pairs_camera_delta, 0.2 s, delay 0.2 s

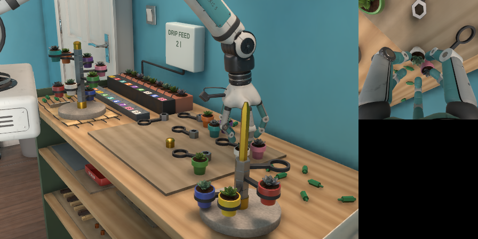R 176 40 1137, 10 92 38, 84 -28 46, 54, tips 0 -35 146, 33 -11 147, 21 28 147, -21 28 146, -34 -11 147. Camera 504, 0 -94 -33

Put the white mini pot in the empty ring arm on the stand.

position x=+0 y=+33 z=+11 grip=-1 thumb thumb_x=+0 thumb_y=-1 thumb_z=+0 index index_x=+0 index_y=+0 index_z=+0 middle middle_x=+0 middle_y=+0 middle_z=+0 ring ring_x=+0 ring_y=+0 ring_z=+0 little little_x=+0 little_y=+0 little_z=+0
